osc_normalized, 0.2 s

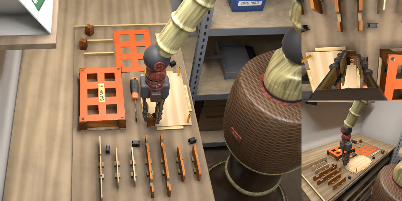R 475 -153 65, 0 0 -100, 92 -39 0, 25. Base. Camera 978 623 1208, -35 -55 -75, -87 48 5

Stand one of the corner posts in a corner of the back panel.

[0.000, 0.002, -0.003, 0.000, 0.000, 0.000, 0.36, 0.000, 0.000, 0.000]
